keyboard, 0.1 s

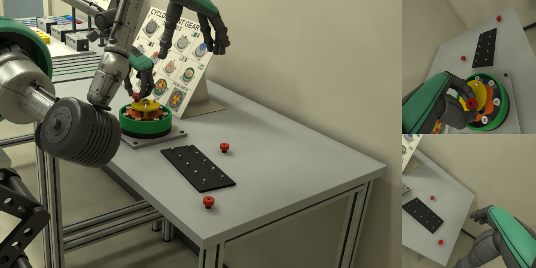R -6 255 950, 0 100 0, 80 0 60, 96, tips 15 -12 123, 21 106 124, 4 106 125, -13 107 122, -28 104 102. L -152 506 1367, 0 100 0, -90 0 43, 18, tips 15 -30 124, 24 -63 125, 6 -64 125, -10 -42 56, -22 -42 51. Base. Camera 1469, 3 41 91, 100 -7 0

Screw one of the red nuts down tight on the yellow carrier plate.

L> e8 x15
